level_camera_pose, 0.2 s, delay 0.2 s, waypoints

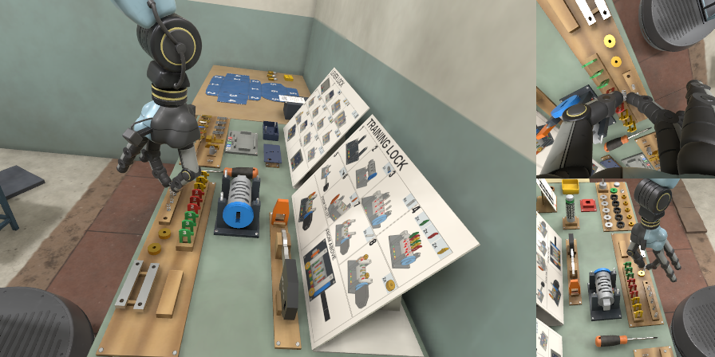R -162 372 527, -5 100 2, -88 -6 47, 3, tips 0 -16 175, 30 106 172, 0 11 177, -30 106 172. Camera 487, 7 54 84, 99 -12 0
R460593382495600502412494547003t500500500i500500500m500500500r500500500

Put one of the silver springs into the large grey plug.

R482588384494600500401494509000t500506498i500497502m500490496r500497501
